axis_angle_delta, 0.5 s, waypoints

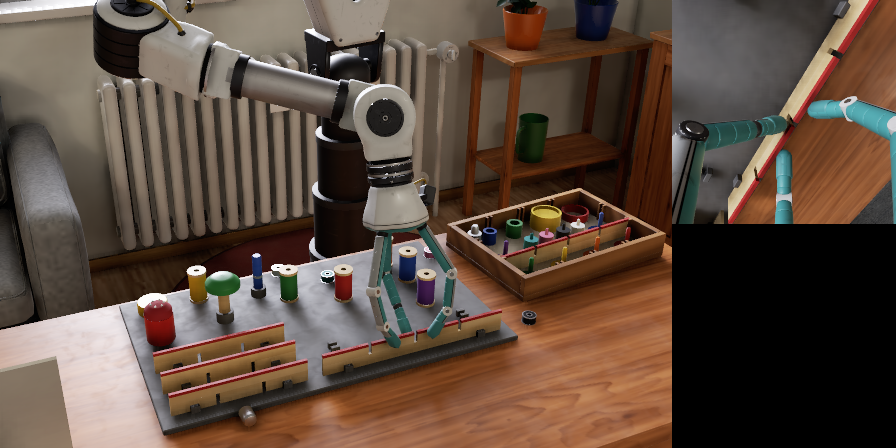R 636 -282 879, 30 -3 -95, 95 -12 30, 31, tips 0 -4 199, 27 16 199, -27 16 199. Base. Camera 1405 -830 1534, -77 44 -46, 50 87 -1

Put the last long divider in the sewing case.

position: 0.0 -0.1 -0.1; rotation: -0.25 -0.22 0.94 0.5; gripper: 1.5; thumb: 0.0 1.1 -0.5; index: -1.2 -0.7 0.0; middle: 1.1 -0.7 0.0
base: 0.0 0.1 0.0
